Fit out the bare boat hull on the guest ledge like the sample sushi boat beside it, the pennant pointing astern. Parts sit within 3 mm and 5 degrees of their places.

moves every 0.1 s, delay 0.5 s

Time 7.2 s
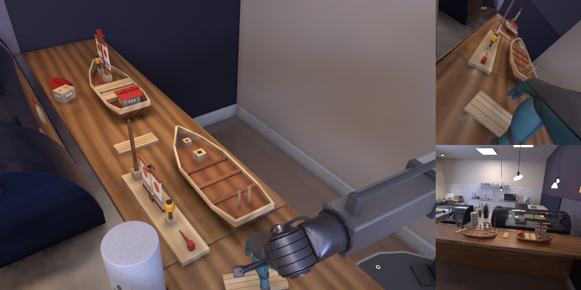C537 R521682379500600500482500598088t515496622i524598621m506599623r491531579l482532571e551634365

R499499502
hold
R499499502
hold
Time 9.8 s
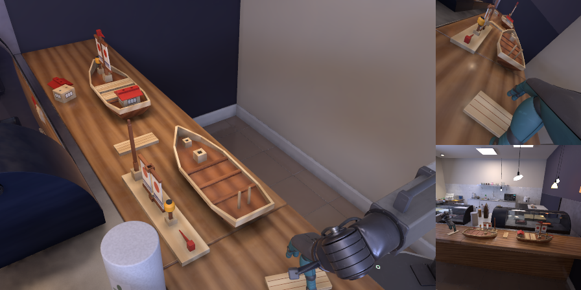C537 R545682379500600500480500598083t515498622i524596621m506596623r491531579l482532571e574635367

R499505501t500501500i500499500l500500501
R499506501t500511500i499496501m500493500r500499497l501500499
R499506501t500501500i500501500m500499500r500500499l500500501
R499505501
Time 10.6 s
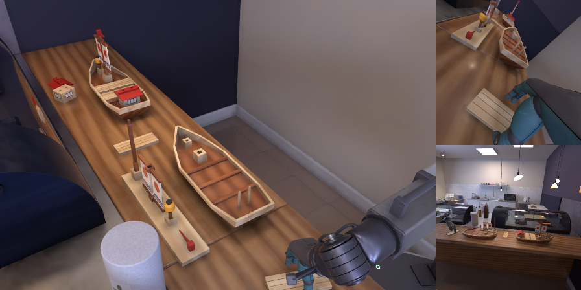C537 R544687379500600500480500598066t515507622i524587623m506589623r491531578l482532570e574639367

R499503501
R500503501
R500503500
R499503500
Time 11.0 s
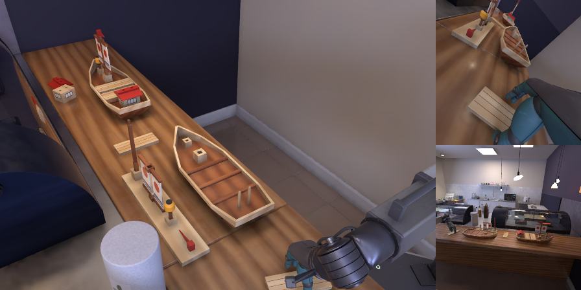C537 R544689379500600500480500598067t515507622i524589623m506589623r491531578l482532570e574641367

R499503501
R499500501
hold
hold
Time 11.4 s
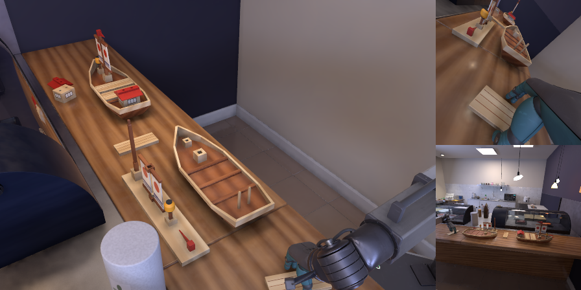C537 R544691379500600500480500598068t515506622i524589623m506589623r491531578l482532570e574642367

hold
hold
hold
Rt500501500i500502500
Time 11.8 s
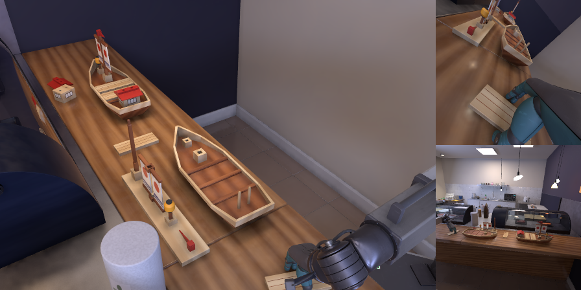C537 R544691379500600500480500598068t515506622i524589623m506589623r491531578l482532570e574642367

R500499501t500505500i500498500m500496500
R501498502t500508500i500494500m500493500
R500498502t500510500i500490500m500490500
Ri500495500m500495500
Ri500495500m500495500
Rt500498499i500498500m500498499
Rt500504499i499494500m500494499r500499497l501500498
Rt501513498i499492500m500492498r500499496l502499496
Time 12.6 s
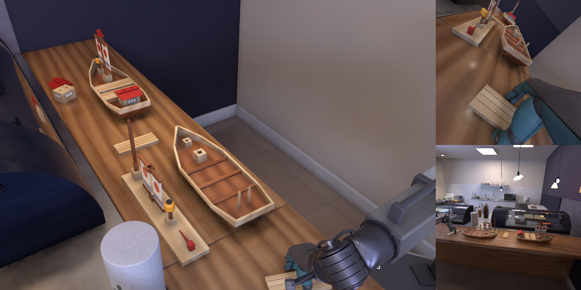C537 R544691379500600500480500598062t515510622i524587623m506586623r491531578l482532570e574642367

Rt501517498i499492500m500492499r500499496
Rt501519496i500490499m500490498r500499496l502500496
R500498500r500499496l502500496
R500490500t501518497m500489498r500499496
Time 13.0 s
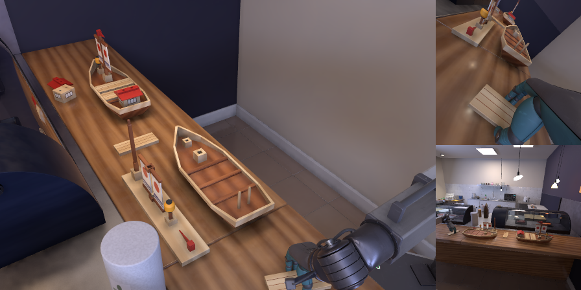C537 R544691379500600500480500598054t515512622i524581623m506581623r491531578l482532570e574642367

R499480501i499489499r500499496l501499496
R496468505r500499496l500499496
R492459511500499500500
R486457521500497500500m500490498r500499496l500500497
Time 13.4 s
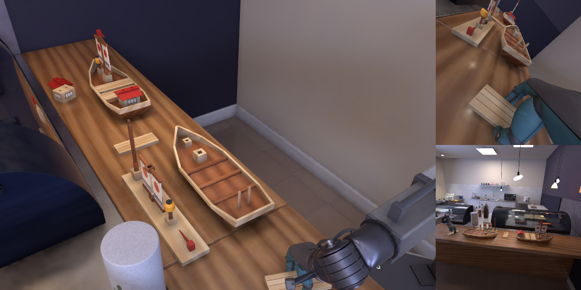C537 R544691379500600500480500598051t516514622i524580623m506580623r492530574l483531565e574642367

R482460531500495500500r500499496
R478467538500494500500
R475472542500494500500i499490499r500500497l500501499
R473478544500494501500
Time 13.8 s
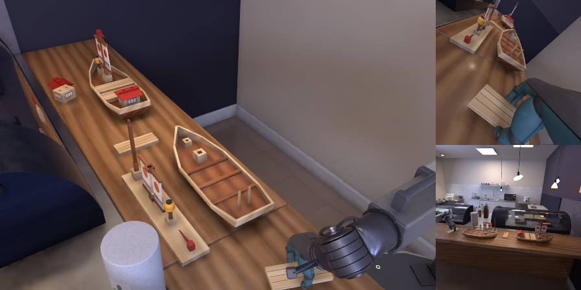C537 R544680380500600500480500598051t516513622i524579623m506579623r492529570l483530560e574635368

R472481546500493501500
R472485547500493500500r500501497l501500500
R471488548501493500500
R471491548501493501500
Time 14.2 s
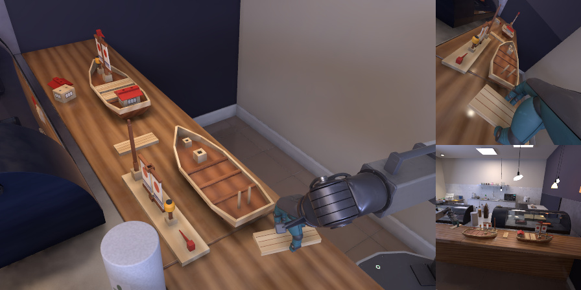C537 R536664394500600500473500596051t516513622i524579623m506579623r492528566l483530557e569621378

R471493549500493501500
R471496549500493501500
R471500549500493501500
R472507547500493501500
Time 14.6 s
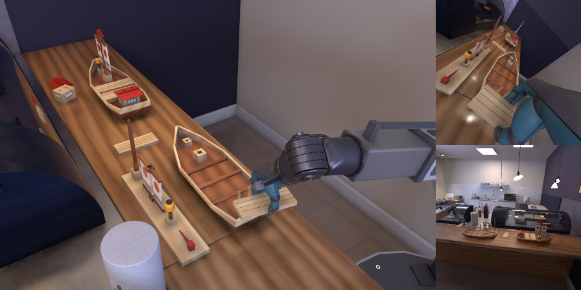C537 R525657413501600499464501593051t516513622i524579623m506579623r492529565l483531556e562614395

R474515543500494501500
R483530528500496501500
R493542511
R499539502
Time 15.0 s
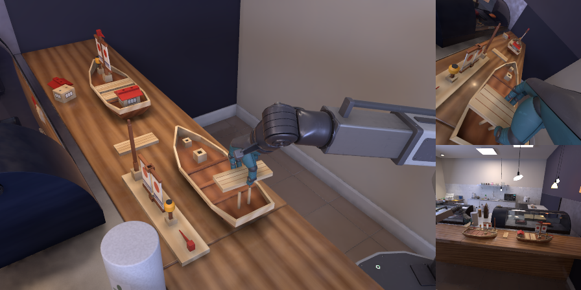C537 R513654434500600500454500589051t516513622i524579623m506579623r492529564l483531556e554611414

R500527500
R500513500
hold
hold
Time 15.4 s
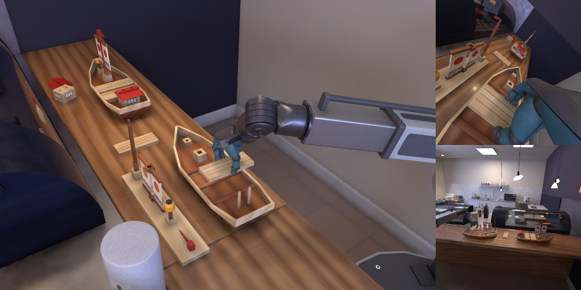C537 R505663449500600499448500585051t516513622i524579623m506579623r492529564l483531556e547616429

hold
hold
hold
R499501500
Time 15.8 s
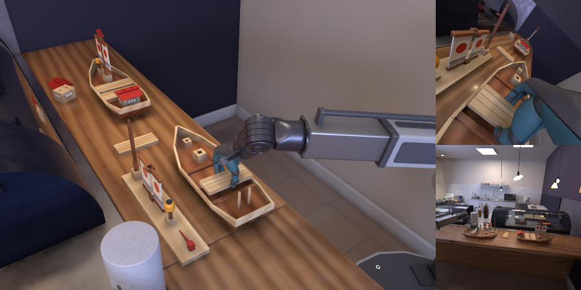C537 R505673449500600500448500585051t516513622i524579623m506579623r492529564l483531556e547627430

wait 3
R500500500500500499500
hold
R500500499500500498500
R500500499500500498500
R500501499501500498500
R500503500
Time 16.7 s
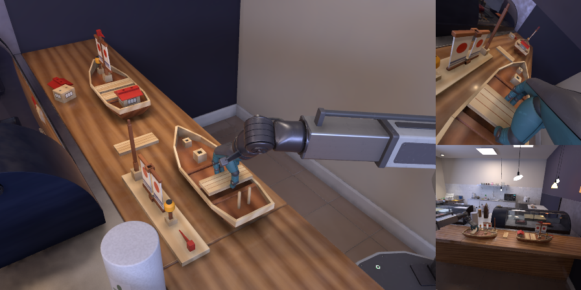C537 R505673449500600500448500585051t516513622i524579623m506579623r492529564l483531556e547627430

R500504500
R500504501
R499503501
R499503501
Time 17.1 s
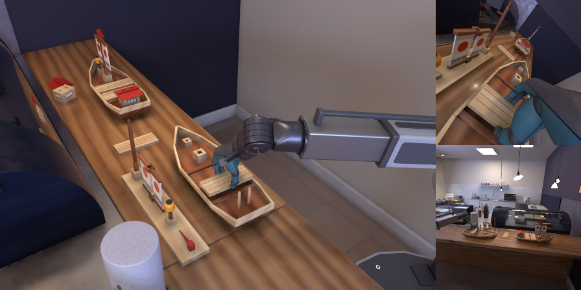C537 R505673449502600500448501585051t516513622i524579623m506579623r492529564l483531556e546627429

R499504501
R500505501
R500505501
R500504500
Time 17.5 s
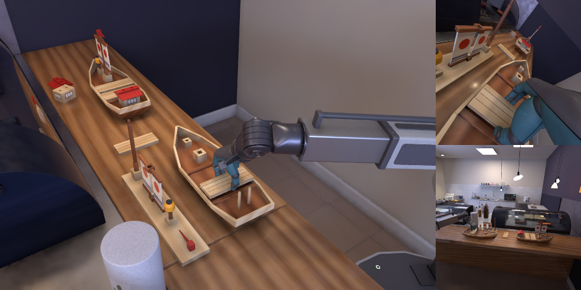C537 R505674448503600501448501585051t516513622i524579623m506579623r492529564l483531556e546628429

R500503500
R500503501
R500500501
hold
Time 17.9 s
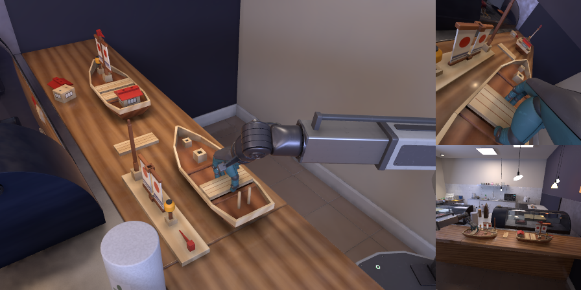C537 R505676448503600501448501585051t516513622i524579623m506579623r492529564l483531556e546629429

R499500500
hold
hold
hold
Ri500491500
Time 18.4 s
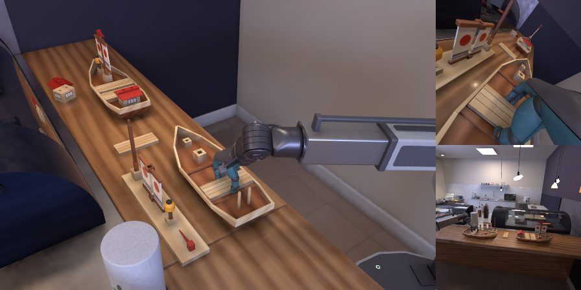C537 R505677448503600501448501585051t516513622i524579623m506579623r492529564l483531556e546630429

Rt500509499i500496500m500496499r500500499
Rt500499500i499500500m500501500r500500501l501500500
Ri499500500r499500500l499500500
Rt500499500i500501500r500500499l499500500
Rt500499500m500501500r500500499l500500501
Rt500498500i500501500m500502500l501500500
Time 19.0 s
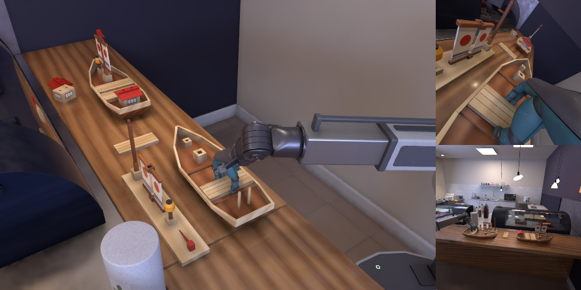C537 R505677448503600501448501585051t516513622i524579623m506579623r492529564l483531556e546630429

Rt500497500i500503500m500504500
Rm500503500
Rt500499500i500503500r500500503l500500502
Rt500501500l500500509
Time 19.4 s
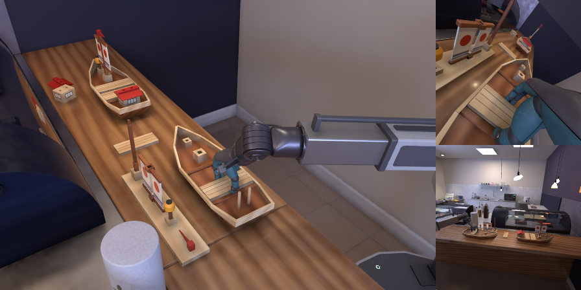C537 R505677448503600501448501585054t516512622i524581623m506581623r492529564l482531556e546630429

Rr499501509l500499509
Rl499501507
Rl500501504
Rr500501503
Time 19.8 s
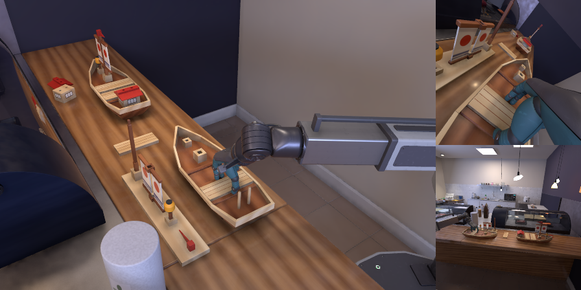C537 R505677448503600501448501585060t515509622i524584623m506584623r492529564l483531556e546630429

Rr500501503l500501502
R500494501t500497499i500504500m500504500r500501503l500501502
R500484501t500494499i500507499m500508500r500501503l500501505
R499470501t500490500i500510499m500510500
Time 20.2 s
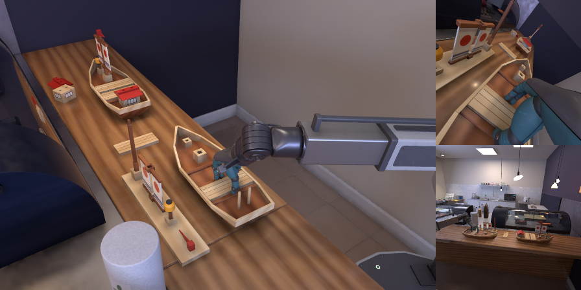C537 R505677448503600501448501585060t515510622i524585623m506584623r492530573l482531564e546630429

R498457500t500489500i500510498m500511500
R498449498499498500500t500490500i500509498m500510500
R497446496499496501500
R494446493499493501500m500503500
R492447489498489502500
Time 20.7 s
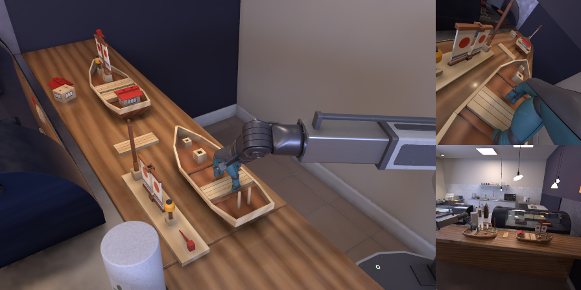C537 R505674448503600501448501585065t515508622i524588623m506588623r492531577l482532567e546628429

R489452485497486503500
R487458483497483503500
R486466481497482503500
R487474481496481504500
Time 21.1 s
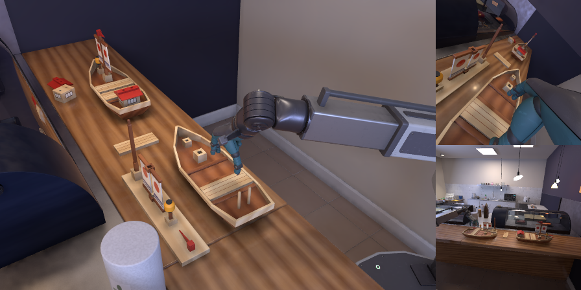C537 R504653447502600500445501584089t515496622i524599621m507600623r492531578l482532570e546610429

R487481481495481504500
R486487481495481503500
R486493481495482503500
R487498482495483502500
